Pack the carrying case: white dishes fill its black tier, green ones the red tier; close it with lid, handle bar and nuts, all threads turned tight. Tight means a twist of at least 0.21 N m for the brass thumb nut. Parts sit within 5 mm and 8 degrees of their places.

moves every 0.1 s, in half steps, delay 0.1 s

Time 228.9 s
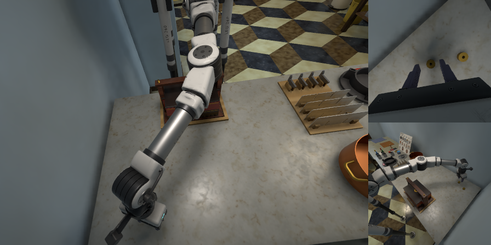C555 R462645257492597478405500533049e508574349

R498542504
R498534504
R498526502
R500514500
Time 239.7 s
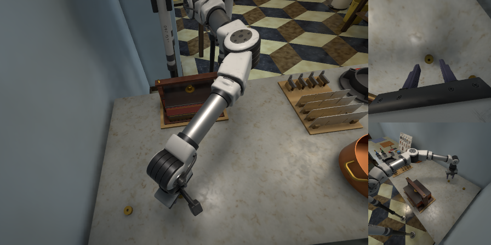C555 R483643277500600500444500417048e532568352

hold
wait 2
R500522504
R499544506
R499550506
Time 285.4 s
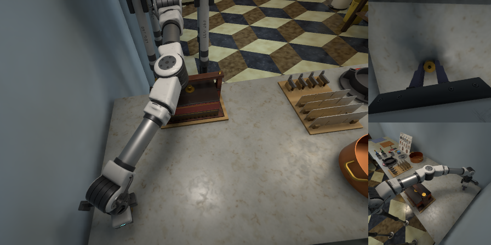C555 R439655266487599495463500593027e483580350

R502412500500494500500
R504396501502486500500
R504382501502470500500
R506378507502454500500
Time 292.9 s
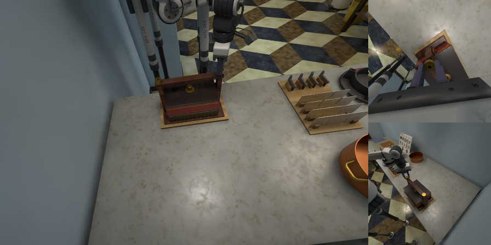C555 R525607381500600500464500407025e563558462

R500500500500618500500e500498500
R500500500500618500500
R500500500502618500500e502502498
R500500500502618500500e500490500
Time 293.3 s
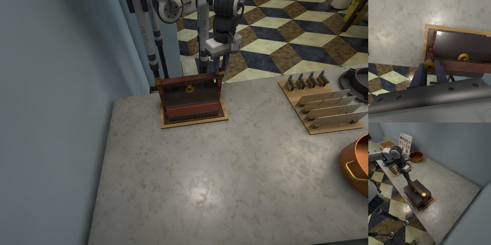C555 R525607381500600500406500466025e564561462

R500500500500618498500
R500500500500618498500e500498502
R500500500500618500500e498490500
R500500500500618500500
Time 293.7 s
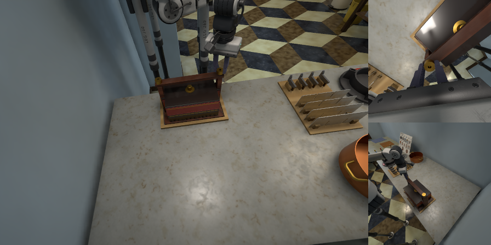C555 R525607381500600500413500550025e563561462

R500500500500618498500e500502498
R500500500500618498500e498490500
R500500500500616500500
R500500500500616500500e500500500
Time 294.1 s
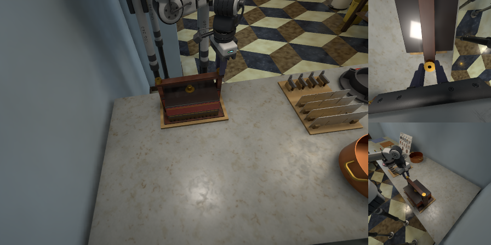C555 R525607381500600500482500598025e563560462

R500500500500618498500e498490500
R500500500500618498500
R500500500500618500500e500504498
R500500500500618500500e498490500
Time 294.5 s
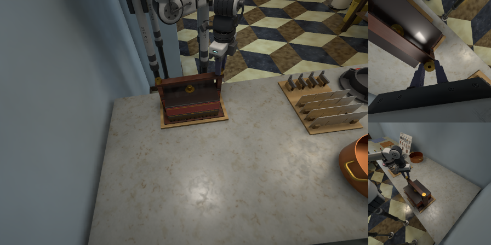C555 R525608381500600500563500578025e563561462

R500500500500618500500
R500500500500618500500
R500500500500592498500
R500500500500546498500
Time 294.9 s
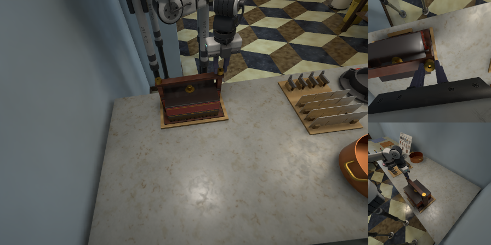C555 R525608381499600500600501503025e564564461

hold
hold
R502500500500500500511
hold
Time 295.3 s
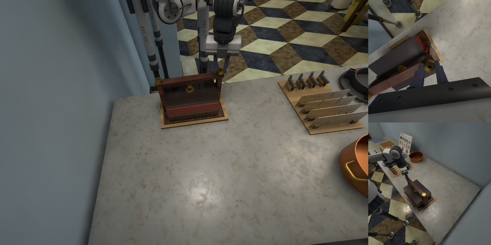C555 R525608381500600500598500482025e564565461

hold
R500500500
R500500500500492500500
R500500500500452500500
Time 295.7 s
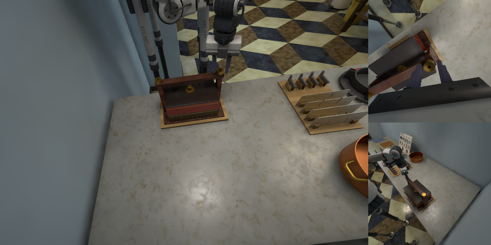C555 R525608381500600500599500483036e564565461

R500500500500408500500
R500500500500386500500
R500500500500382500500
R500500500500382500500
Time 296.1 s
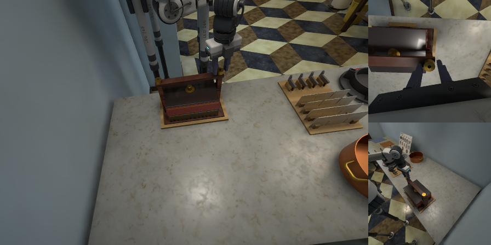C555 R525608381500600500588500547036e563561462

R498500500500382500500e493458508
R498500500500382500500
R500500500498382500500
R500500500498384500500
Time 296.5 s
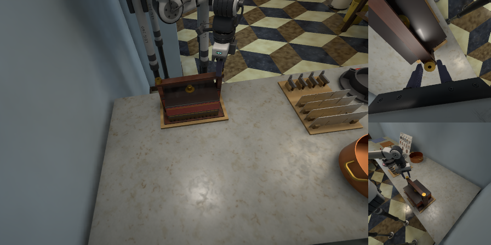C555 R525608381501600501521499598036e562552463

R500500500500384502500
R500500500500382502500
R500500500498382500500e481450506
R500500500500382500500e489468505
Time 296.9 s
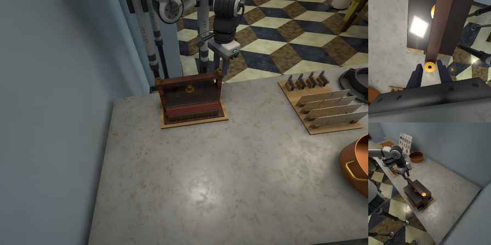C555 R525608381500600501439499580036e560544464

R500498500500382500500e496490501
R500500500500382500500e498494500
R500500500500384500500e500500502
R500500500500384500500e500498502
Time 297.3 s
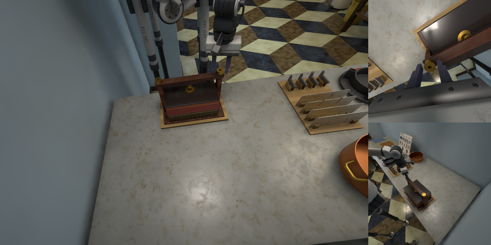C555 R525608381500600501400500505036e558539464

R500500500500382500500e502508502
R500500500500382500500e498496500
R500500500500382498500e502504500
R500500500500382498500e500496500
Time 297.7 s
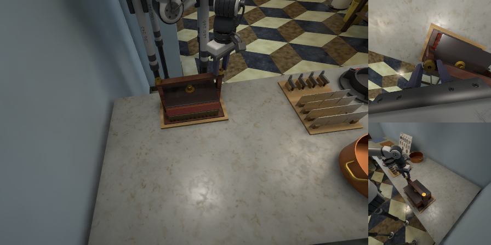C555 R525608381500600501431500428036e558539464

R498500500500382500500e502504500
R500500500500382500500e500498500
R500500500500382500500e502506500
R500500500500382500500e500500502
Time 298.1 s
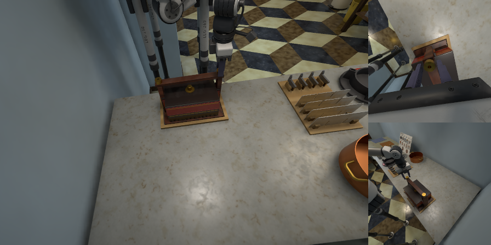C555 R525608381500600500511500401036e558539464

R500500500500390500464
R500500500500430500500
hold
hold
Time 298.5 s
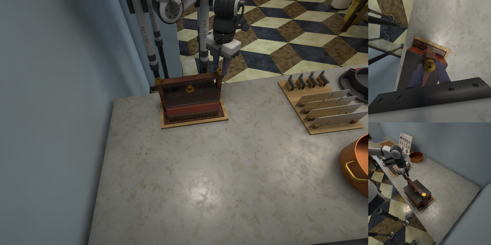C555 R525608381500600500568500426027e557537464

hold
hold
R500500500500508500500
R500500500500548500500
R500500500500592500500e516544499
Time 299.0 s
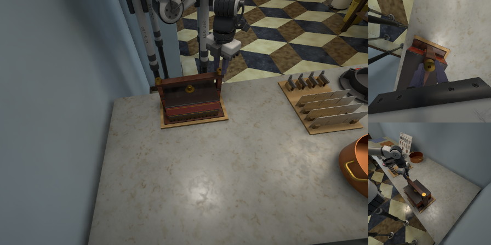C555 R525608381500600500566500425026e557537464

R500500500500616500500
R500500500500620500500
R500500500500620500500
R500500500500620500500
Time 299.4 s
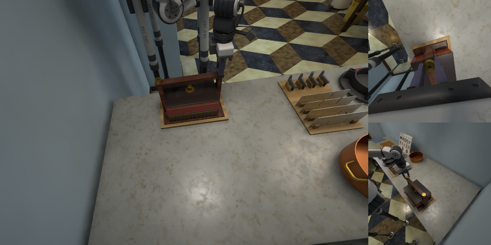C555 R525608381500600500496500400025e560546464

R502500500500620500500
R502500500500618500500
R502500500500618500500e508544492
R500500500500620500500
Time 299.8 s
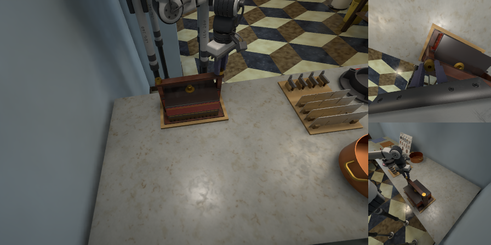C555 R525608381500600500420500440025e562554463

R500500500500620500500
R500500500500620500500e502510498
R500500500500620500500e498492500
R500500500500620500500
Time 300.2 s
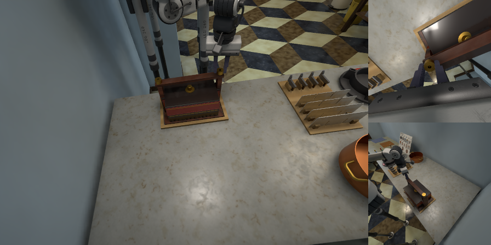C555 R525608381500600500403500523025e563561462

R500500500500620500500e502510498
R500500500500620500500e500496502
R500500500500620500500
R500500500500620498500e500498500
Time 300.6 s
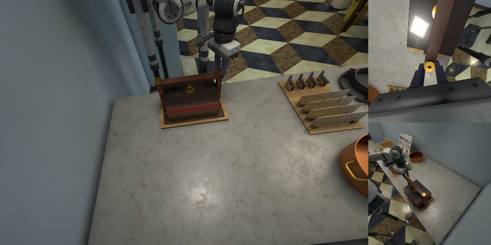C555 R525608381500600500456499590025e563561462

R500500500500620500500e498490502
R500500500500618500500
R500500500500618500500e500504500
R500500500500620500500e498490502
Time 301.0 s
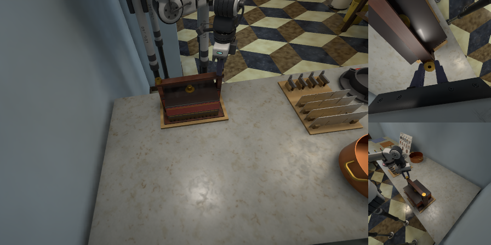C555 R525608381500600500531500595025e564562462

R500500500500620500500
R500500500500620500500
R500500500500620500500
R500500500500612498500
